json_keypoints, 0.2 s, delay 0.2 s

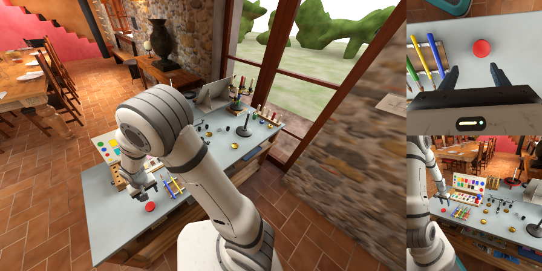R 329 360 81, 1 0 -100, -49 87 -1, 66. Base. Camera 5 138 745, 72 -11 -68, -15 -99 0
{"arm": {"points": [327.7, 360.5, 200.9, 350.2, 322.8, 81.2, 307.4, 397.9, 80.7]}, "base": [0.0, 0.0, 0.000]}

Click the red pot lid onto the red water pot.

{"arm": {"points": [296.8, 367.7, 184.1, 318.7, 330.3, 64.1, 275.9, 405.4, 64.0]}}
